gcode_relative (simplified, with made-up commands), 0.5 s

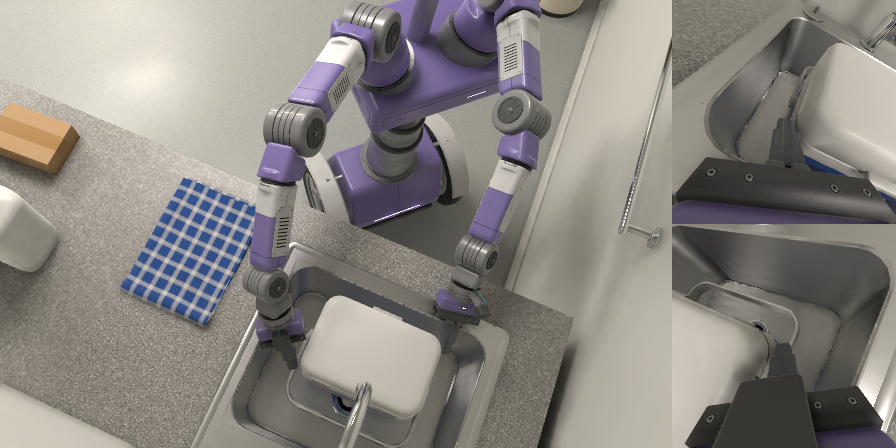R 592 -564 161, 62 0 -79, -19 -97 -15, 0. L 684 -242 162, 63 -49 -60, -51 -85 16, 0. Camera 766 -605 1488, -30 17 -94, 37 93 5

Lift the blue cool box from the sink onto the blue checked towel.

T1 G91 G1 X5.4 Y17.3 Z-0.1
T2 G91 G1 X-5.2 Y-15.1 Z-0.9 A-0.2 B-0.3 C0.1 S0.2
